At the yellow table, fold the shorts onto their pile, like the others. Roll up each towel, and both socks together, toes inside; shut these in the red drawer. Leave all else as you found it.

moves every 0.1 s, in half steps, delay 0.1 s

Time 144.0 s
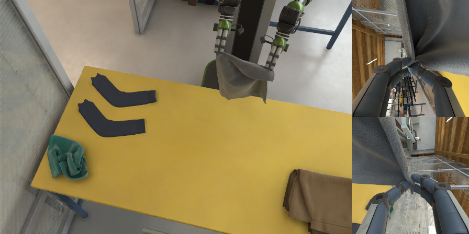C562 R537785478477511403497401489000t500494646i512509648m488509648e520790608 L591799466459513410506599512000t500509645i512494647m488496647e659786587

R506510536494500501500 L502516537497496502500
R503508531 L503514531497498502500
R503506524497498502500 L501512525497498502500
R503506520 L503510520
R501504513498500501500
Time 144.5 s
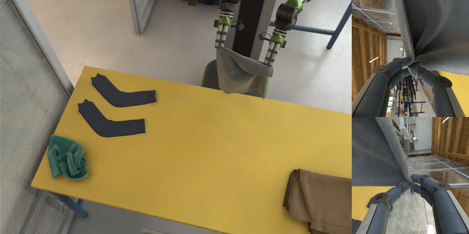C562 R538787485477508403498400492000t500494645i512509648m488509648e515787613 L591802473461511409504599510000t500509645i512494647m488496647e665784590

L501502506
hold
hold
hold
hold
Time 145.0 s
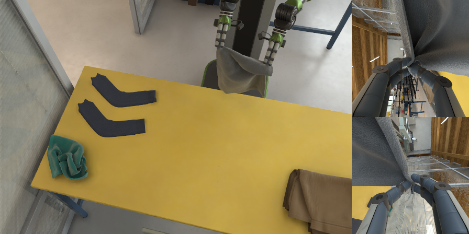C562 R538788486477507403499400493000t500494645i512509648m488509648e513786615 L591802474461510409504599510000t500509645i512494647m488496647e667783590

hold
hold
hold
L500500500
hold
hold
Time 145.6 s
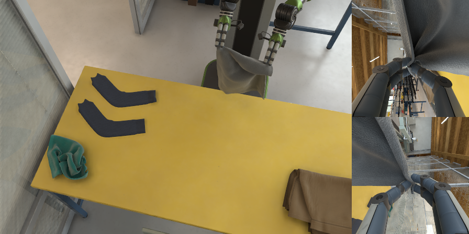C562 R538788487477507403499400493000t500494645i512509648m488509648e513786615 L591802474461510409504599510000t500509645i512494647m488496647e667783590

L500500500
hold
hold
hold
hold
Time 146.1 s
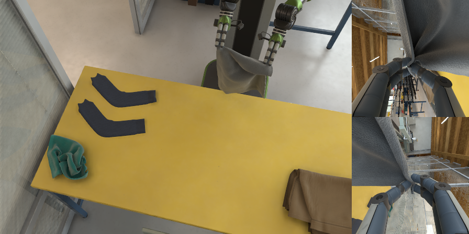C562 R538788486477507403499400493000t500494645i512509648m488509648e513786615 L591803474461510409504599510000t500509645i512494647m488496647e667783590

hold
hold
hold
hold
hold
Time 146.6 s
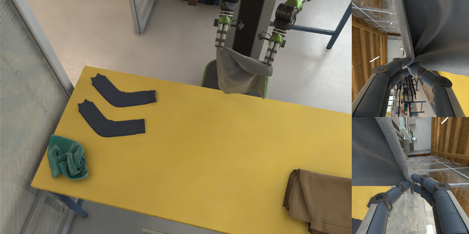C562 R538788486477507403499400493000t500494645i512509648m488509648e513786615 L591803474461510409504599510000t500509645i512494647m488496647e667783590

hold
hold
R499502498 L499504498
R499506494 L499506494
R497512488502500499500 L498510489502498499500
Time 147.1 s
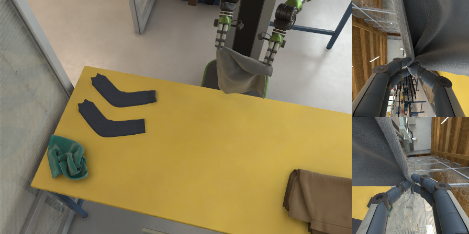C562 R538788486477507403498400493000t500494645i512509648m488509648e514786614 L591803474461510409504599510000t500509645i512494647m488496647e667783590

R495516484 L498514485
R494520480 L496518482503500498500
R493524478504500500500 L495520477503500498500
R493528474 L493524474505500497500
R491532470506500499500 L494528471505500497500
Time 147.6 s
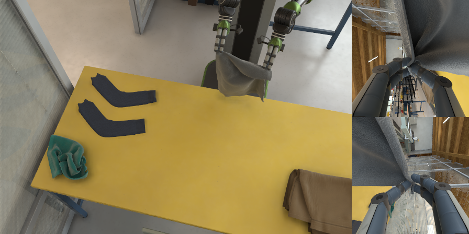C562 R537792482477509403498400491000t500494646i512509648m488509648e516787613 L590806470461512409505599511000t500509645i512494647m488496647e664785588

R490536466506500499500 L493532467505500497500
R490540461506500499500 L494536464506500499500
R489542460506500499500 L490536461506500499500
R489544460506500499500 L492538460506500499500
R488544458508500497500t500519490i500484492m500483492 L490538461507500496500
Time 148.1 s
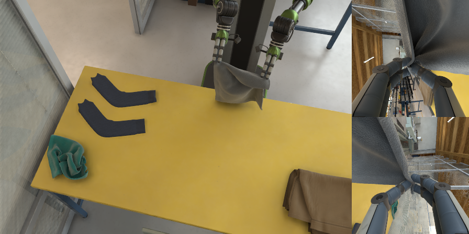C562 R535801474477514404497401487000t500494646i512509648m488509648e522790607 L588814462461517409507599516000t500509645i512494647m488496647e656789582

R488544458508500497500t500517491i500485493m500485493 L492538460507500496500
R488542458508500497500 L490538461507500496500
R489544460508500497500 L492538460508500497500
R489544460508498497500 L492538460507500496500
R488542458506498499500 L492538460507500496500
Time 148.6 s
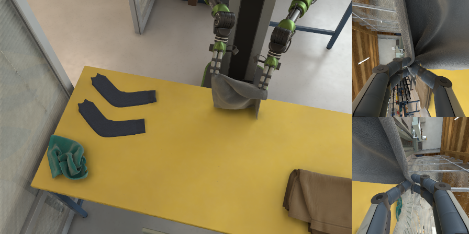C562 R533811465478519404495402481000t500494646i512509647m488509647e527793598 L587823453462523410509597521000t500509645i512494647m488496647e649792574

R488542458506500499500 L490538461507498496500
R490542457508500497500 L490536461506498499500
R490542457508500497500 L492536460506500499500
R488542458508500497500 L492536460508500497500
R488542458509500499500 L492536460507500496500
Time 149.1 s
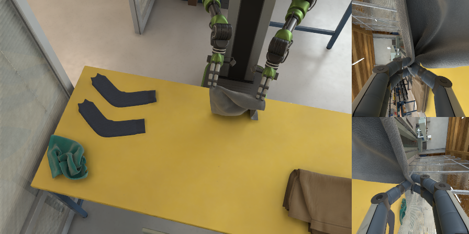C562 R531819456478524405494403477000t500494646i512509647m488509647e529794591 L585830445463527411511596525000t500509645i512494647m488496647e645793567

R489542460509500499500 L490538461507500496500
R489542460509500499500 L490538461508500497500
R489540460508500497500t500519490i500484492m500484492 L490538461508500497500
R490540457508500497500t500517491i500486493m500485493 L490536461
R488542458508500497500 L492536460507500496500
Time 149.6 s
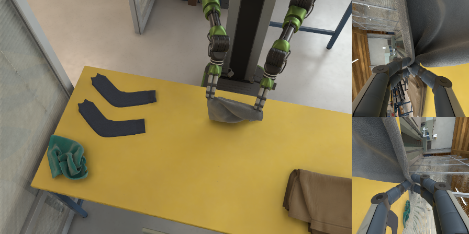C562 R528829446479530407493405470000t500494646i512509647m488509647e531795579 L583839436463533413513595530000t500509645i512494647m488496647e639795556

R490542457508500497500 L492538460507500496500
R490540457508500497500 L492536460508500497500
R489540455509500499500 L490538461508500497500
R487540456509500499500t500519490i500484493m500483493 L490536461508500497500
R488540458508500497500t500517491i500486493m500485493 L490538461507500496500
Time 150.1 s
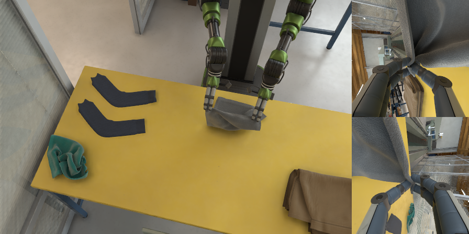C562 R526838437479536409492407465000t500494646i512509647m488509647e531794569 L581847428464537415515593534000t500509645i512494647m488496647e635794548

R488540458508500497500t500520489i500483492m500482492 L490536461507500496500
R488540458508500497500t500519490i500484493m500483493 L491536463507500496500m500527484
R488538458509500499500t500518491i500485493m500484493 L491534463508500497500
R489536460508500497500t500520489i500483492m500482492 L492534465
R491532463508500497500t500523486i500480490m500480490 L493530467506500499500
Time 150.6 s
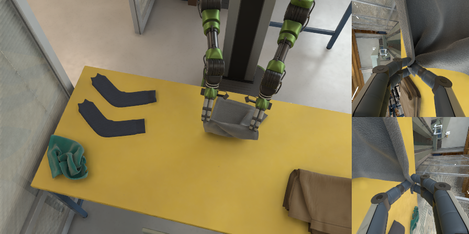C562 R523847427479541411491409460000t500494646i512509647m488509647e531791554 L579856418465543417517590539000t500509645i512494647m488496647e629792534

R493530469508500497500t500526484i500478489m500477489 L494528471505500497500
R492526472t500529481i500476487m500475487 L496522474505500497500
R492520476504500500500t500526484i500478489m500477489 L496520479
R494516480504500500500t500521488i500482491m500481491 L497516483503500498500
R496514486504500500500t500517492i500486494m500485494 L497514488
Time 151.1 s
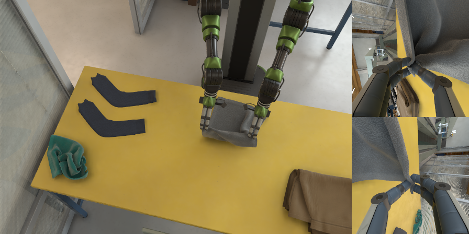C562 R522853421480545413490411456000t500494645i512509647m488509647e531788546 L578861413465545418518589542000t500509645i512494647m488496647e626789527

R497510488 L496508490503500498500
Rt500517491 L500506496
hold
hold
hold
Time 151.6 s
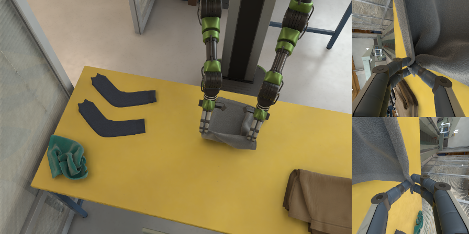C562 R522855419480546414489411455000t500494646i512509647m488509647e531787542 L577863411466547419519588543000t500509645i512494647m488496647e625788523

hold
hold
hold
L499496503
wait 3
R500500500t500517491 L500500500i500526484
R498504497502500499500t500508495i500493496m500492496 L501502497t500478486i500516490m500516490
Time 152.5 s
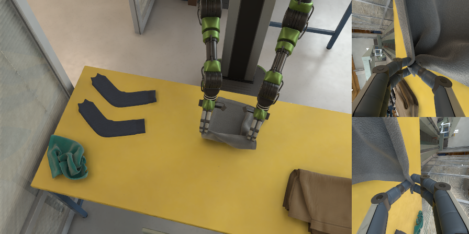C562 R522855419480546414489411455000t500494646i512509647m488509647e531787542 L577863411466547419519588543000t500509645i512494647m488496647e625788523

R496508490t500493498i500505498m500505498 L499504494t500499496i500497497m500496497
R494510487t500482500i500514499m500514499 L498506489t500515500i500483500m500481500
R495512484502500499500t500480501i500516500m500516500 L498508489503500501500t500518501i500481501m500479501
R495512484t500484501 L497506488t500518502i500482501m500480501
R497514483503500501500t500494500i500505500m500506500 L495506489t500507501i500492500m500492500
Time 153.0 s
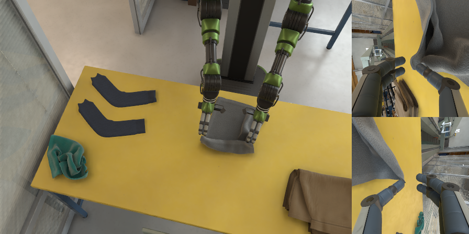C562 R521857416480548414489412454031t500475646i512524646m488523647e530784537 L577864409466548419519588544031t500525645i512477647m488477647e623786519

R497514483503500501500i500501500m500501500 L495508489502500499500i500499500m500498500
R497514483t500501500 L497508488t500499500
R495514484503500498500 L497508488502500499500t500499500m500501500
R494512483t500501500 L497508488m500501500
R495512484 L495506489503500501500
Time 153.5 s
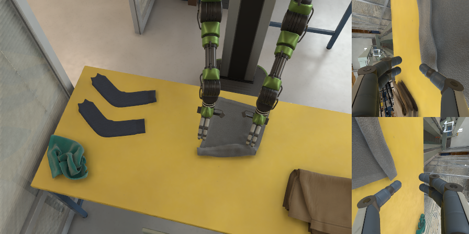C562 R520860412480549415489413452033t500474646i512525646m488524647e530781530 L576866406466549420519587545034t500526645i512475646m488475646e622784515

R497508488502500499500 L497506492
R497506492 L497502492
hold
hold
R499498503
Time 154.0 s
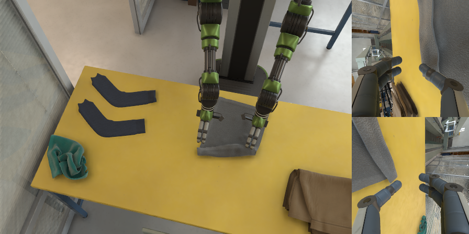C562 R519863410481550416488413451033t500474645i512525646m488524647e530776524 L575868404466550420519587546034t500526645i512476646m488475646e620782511

hold
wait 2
R503490508503500501500 L502492503502500499500
R504480514504500500500 L504482507503500498500
R507466522507502500500 L508470509505500497500
R511454529509504499500 L511460514507500496500
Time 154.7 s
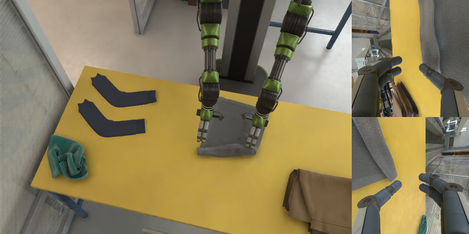C562 R519860411480552417488415449033t500474645i512525646m488524647e530779527 L576865405466551421520586547034t500526645i512476646m488475646e621783512

R514446538512504497500 L514452519510500494500
R519444545514506496500 L517446523512500493500
R520452551514506496500 L519452526515500493500
R524466553515506498500 L518460529515500493500
R523480556514506496500 L520476532515500493500
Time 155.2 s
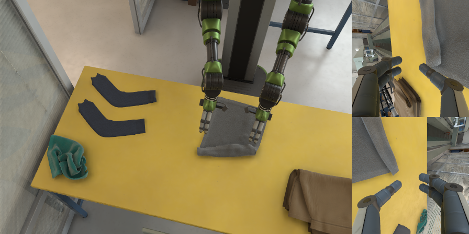C562 R523851420479560423484420442033t500474645i512525646m488524647e531785538 L579856409469560426524580555033t500526645i512476646m488475646e624786519

R526490557516508495500 L518486533515500493500
R527496559516508495500 L521494537515500493500
R530498559516508495500 L520496539515500493500
R531502561516508495500 L520496544515500493500
R534502561516508495500 L521498548515500493500
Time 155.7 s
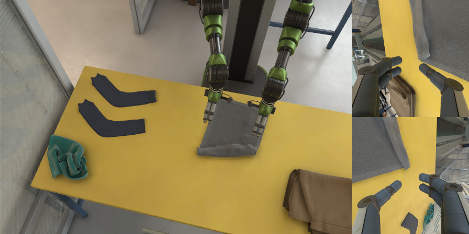C562 R528850431477569431479427435033t500474645i512525646m488524647e532787543 L583855416471568432527573562033t500526645i512476646m488475646e625788522

R536506565516508495500 L523498552515500493500
R537506567516508495500 L523498552515502493500
R538510568515508493500 L523498556516502492500
R540510567515508493500 L523496556516502492500
R538514564513506494500 L522498554515500493500
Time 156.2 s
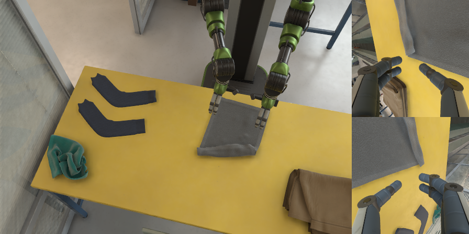C562 R536852446476577441471437428033t500474645i512525646m488524647e534790552 L588855428475577442531564571033t500526645i512476646m488475646e628790528

R535514556511506495500 L519498549513500494500
R527512547510504496500 L517498542510500496500
R521510534507504496500 L510498531508500497500
R514506522 L507498519
hold
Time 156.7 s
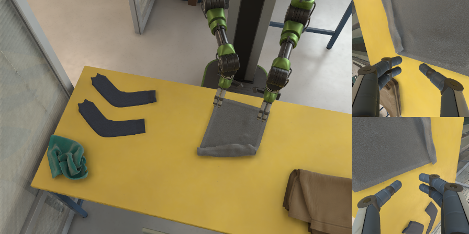C562 R541854455476582447468442425033t500474645i512525646m488524647e535792556 L591855436477582447533558575033t500526645i512476646m488475646e629791532

hold
hold
R501502506504500500500 L503502508503500498500
R503508512510498496500 L506508513508500495500
R507516519515496493500 L511516521515498493500
R509522525520496490500 L514524526520496490500
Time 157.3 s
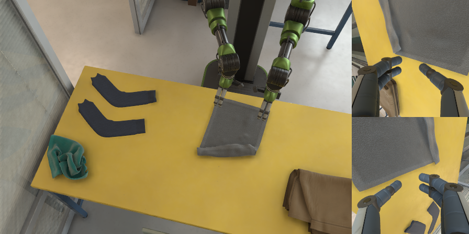C562 R542856457478584450467445423033t500474645i512525646m488524647e535791556 L592856438478584450534555577033t500526645i512476646m488475646e629791532

R511530529526496489500 L517530532526494489500
R510534531528494487500 L518532533528494487500
R510536531529494486500 L518536533530496488500
R510538531529496486500 L518540533530496488500
R510540531530496488500 L516540530530496488500
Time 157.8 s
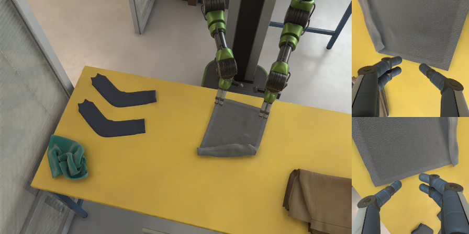C562 R544862462485592464466461414033t500474645i512525646m488524647e535790552 L595862444486592464534539586033t500526645i512476646m488475646e628790528

R511542529530496488500 L516542530529496489500
R510544527530496488500 L515542528529496489500
R509544525530496488500 L515546528529498489500
R508546524529498489500 L512544523528498487500
R505544523526498489500 L511544521528498487500
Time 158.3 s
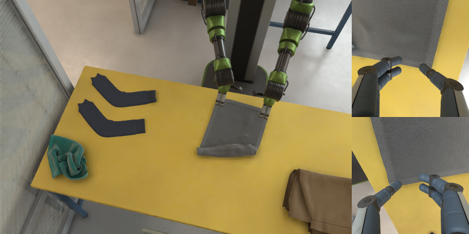C562 R546871468494599485466484407033t500474645i512525646m488524647e535787543 L598871450494599484534517592033t500526645i512476646m488475646e625787520

R504538518522500491500 L509536518522498491500
R502528515517500494500 L507526515517498494500
R502514511510500496500 L505514511
hold
L500500504502500499500
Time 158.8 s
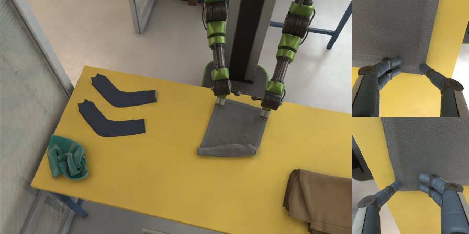C562 R547879472500600500466500406033t500474645i512525646m488524647e535781531 L600879453500600500533500594033t500526645i512476646m488475646e621780508

hold
hold
hold
hold
R500502500 L501500502
